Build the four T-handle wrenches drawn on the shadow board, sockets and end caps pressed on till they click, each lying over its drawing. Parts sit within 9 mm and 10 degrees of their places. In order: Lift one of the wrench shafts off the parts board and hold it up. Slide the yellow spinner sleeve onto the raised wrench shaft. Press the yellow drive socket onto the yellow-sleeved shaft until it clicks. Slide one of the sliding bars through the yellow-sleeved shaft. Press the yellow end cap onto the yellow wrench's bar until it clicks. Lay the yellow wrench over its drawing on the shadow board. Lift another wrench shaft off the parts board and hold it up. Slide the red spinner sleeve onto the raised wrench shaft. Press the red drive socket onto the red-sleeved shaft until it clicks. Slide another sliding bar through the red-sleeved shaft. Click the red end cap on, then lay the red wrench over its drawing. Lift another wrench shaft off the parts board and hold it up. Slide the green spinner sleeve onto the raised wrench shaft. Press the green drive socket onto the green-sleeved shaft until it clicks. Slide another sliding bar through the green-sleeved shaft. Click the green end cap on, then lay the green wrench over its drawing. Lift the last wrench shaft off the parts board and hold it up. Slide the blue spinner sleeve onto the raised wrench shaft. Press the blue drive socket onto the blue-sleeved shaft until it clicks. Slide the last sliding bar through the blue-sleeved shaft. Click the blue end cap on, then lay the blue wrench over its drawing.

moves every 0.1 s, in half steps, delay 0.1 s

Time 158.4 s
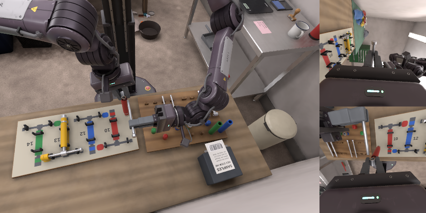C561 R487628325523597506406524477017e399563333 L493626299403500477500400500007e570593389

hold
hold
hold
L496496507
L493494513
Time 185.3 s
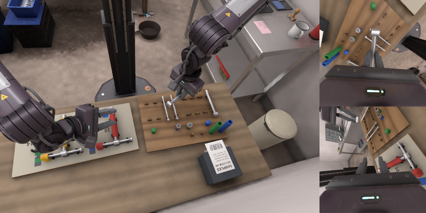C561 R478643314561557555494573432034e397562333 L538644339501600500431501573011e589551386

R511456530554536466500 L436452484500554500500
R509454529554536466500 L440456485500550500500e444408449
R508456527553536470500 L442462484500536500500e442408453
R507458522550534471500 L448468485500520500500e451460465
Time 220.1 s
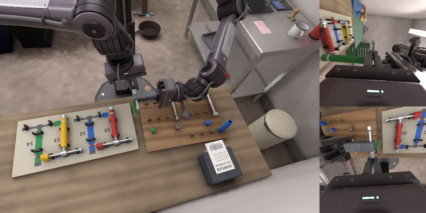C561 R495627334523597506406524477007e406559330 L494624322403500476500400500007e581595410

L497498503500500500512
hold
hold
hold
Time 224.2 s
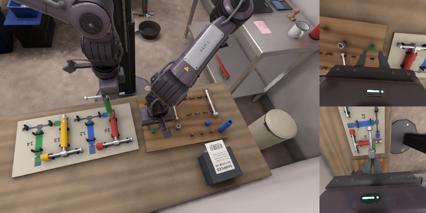C561 R477629325500600500475500597007e409531330 L514664314500600500403500475034e559572367

L503538503
L501530502
L500522502
L500514502500502500466
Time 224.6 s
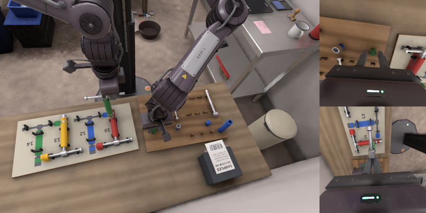C561 R477629325500600500475500597007e409531330 L515672314500600500403500475034e557575367

L499508504
L501506504
hold
hold
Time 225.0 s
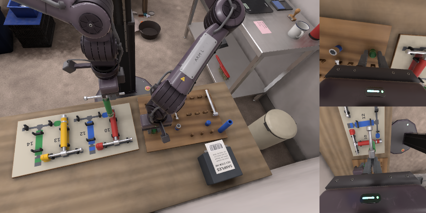C561 R477629325500600500475500597007e409531330 L515675314500600500403501476022e556576367

L500498502
hold
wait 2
L499474504499500504500
L497450505498500508500
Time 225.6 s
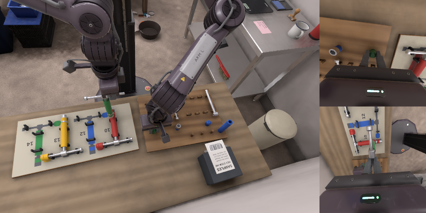C561 R477629325500600500475500597007e409531330 L515674314500600500403500476020e556576367

L489444512494498523500
L479448520490500543500
L475446525486500558500e593506574
L471442526484500566500e588510587
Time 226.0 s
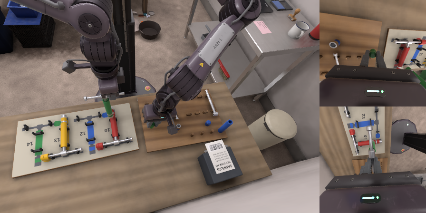C561 R477629325501600500475500597007e408531330 L511662316477597494406476477020e569575374

L469440527483500568500e572516592
L469438527483500568500e556520590
L469436525483500570500e541520584
L471434526483500570500
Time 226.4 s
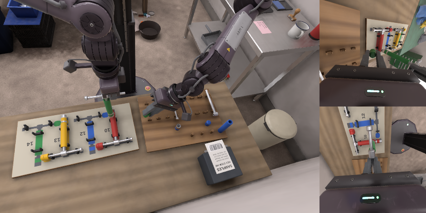C561 R477629325500600500475500597007e409531330 L505649322433573483430431482020e586577394

L475432527483500568500
L476432529483500568500
L479438526482500564500
L482446522484500556500
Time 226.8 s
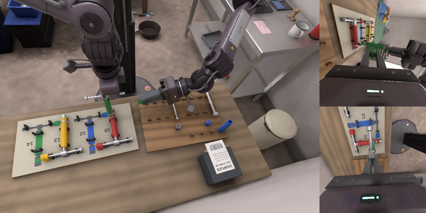C561 R477629325500600500475500597007e409531330 L500634327407529477472404493020e590582410

L478458515490500541500
L469472509493500527500
L467486502497500514500
L470496497
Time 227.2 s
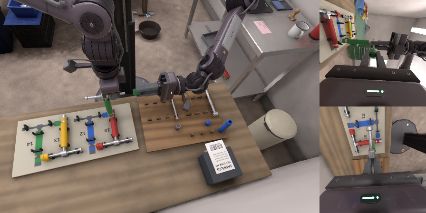C561 R477629325500600500475500597007e409531330 L495626330403501476499400500020e588589415

L482498498
hold
hold
hold
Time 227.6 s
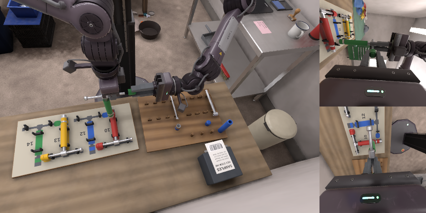C561 R477629325500600500475500597007e409531330 L492626329403500476500400500020e586590414

L492500500500498502500
L484502496
L482500498
L482498498
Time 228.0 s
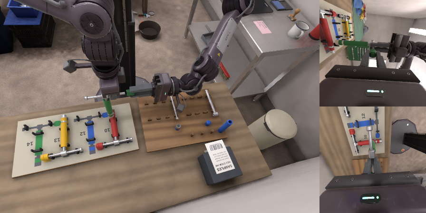C561 R477629325500600500475500597007e409531330 L490627328403499475501400500020e585592413

L482498498
L480500497e493502486
L478500497
L478498497
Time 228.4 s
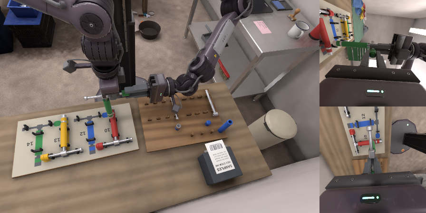C561 R477629325500600500475500597007e409531330 L486627327403499476501400500020e584593411

L480498497
L478496499
L476496498
L476496498
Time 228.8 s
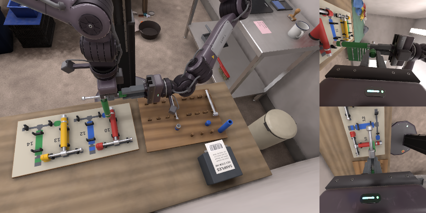C561 R475629325498600500476500597007e408531330 L484627327403500475500400500020e583593410

hold
L485496501
L499494504
L511494507
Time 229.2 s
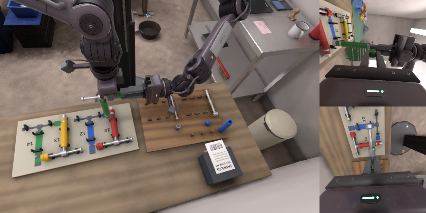C561 R476629325498600500476500597007e409531330 L483627327403500475500400500020e582594410

L515496508
L515498508
L511500505
L507500504
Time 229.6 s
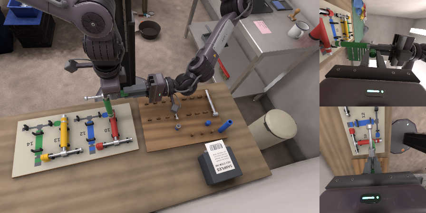C561 R478629326501600500475500597007e409531330 L486626327403500475500400500020e583593411

hold
hold
L500498502500500500500
hold
hold
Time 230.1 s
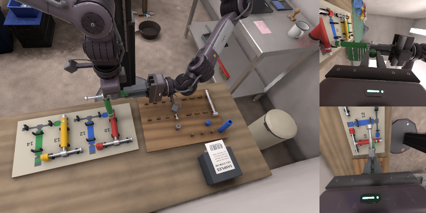C561 R478629326501600500475500597007e409531330 L486626327403500475500400500020e583593411

hold
L500498502
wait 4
L500498502500500500511
hold
hold
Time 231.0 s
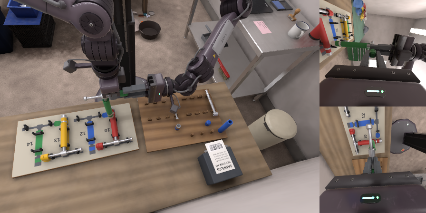C561 R477629325501600500475500597007e409531330 L485626327403500475500400500020e583593411

hold
hold
L499500504
L515500508
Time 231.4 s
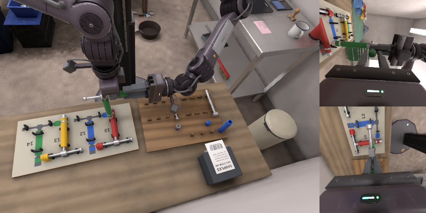C561 R477629325500600500475500597007e409531330 L485626327403500475500400500031e583593411

L544500515
L569506521502500492500
L585520525505500479500
R487496495 L591530524506500466495
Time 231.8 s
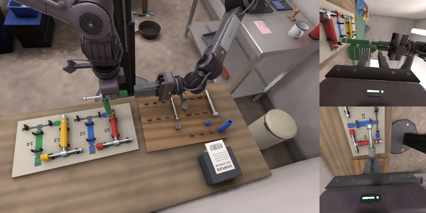C561 R477629325500600500475500597007e409531330 L494627330403503475498400499031e587589415

R466498479 L591538524508502457500
R440500461 L586540525512502451500
R413502442 L586540525512500449500
R397502432e433494521 L586540525512500449500
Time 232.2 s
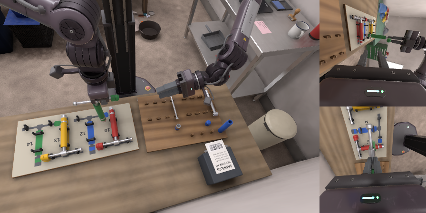C561 R468629319500600500475500597007e402531331 L518637336410538477463407491026e596577420

R392502428500498500500 L588540526512502449500
R394500429 L592540527512502449500
R394500429 L597540526512502449500e508470492
R396502429 L595538525512502449500
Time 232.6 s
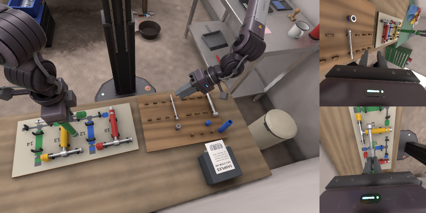C561 R445630302501600501475500597007e387531336 L538646341431571483431429484026e599568422

R398502430 L597536526512500449500
R406500436e488498507 L596536528512500449500
R422500448498498501500 L596534528512502449500
R444498462 L592532527512502451500
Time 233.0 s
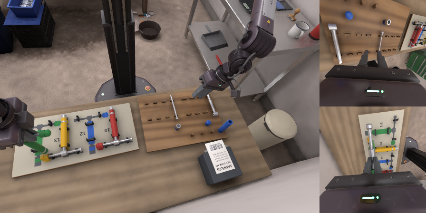C561 R423631287501600501474499597007e380532340 L560654347463593491410462479026e600563421

R464498477e501516496 L586530525511500455500
R482496489500500500500e501516496 L573528520509500461500
R492498498 L554526515507500471500
L534526512505500481500
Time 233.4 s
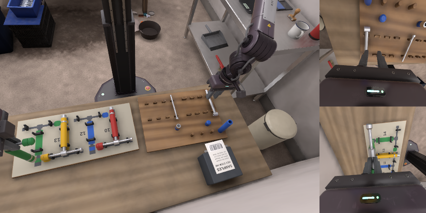C561 R417632282501600500474500596007e378534340 L576660351491600498403491478026e600563419

L513526507
R499496504 L501520502
hold
L498500501498500500500
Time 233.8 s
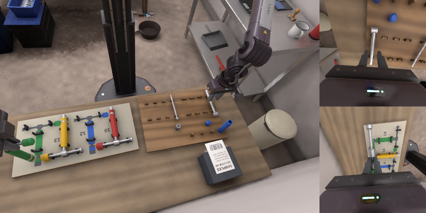C561 R416632282501600500474500596007e378534340 L581665352500600501403500478026e599565417

hold
hold
R501514506 L502516500500502500500
R501530513 L504532499
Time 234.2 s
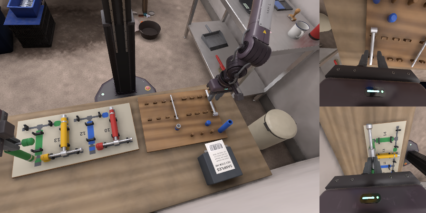C561 R416632282501600500474500596007e378534340 L581665352500600500403500478026e599565417

R497532520 L502536500
R493524527 L500530500
R489514538 L500522502
R487504544 L499516504500500498474
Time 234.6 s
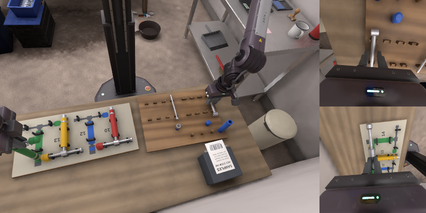C561 R416639286501600500474500596007e377537341 L581674351500600500402500479026e598568415

R487498544 L499510504
R489500545 L500504502
R490504543
R490506543 L500500502
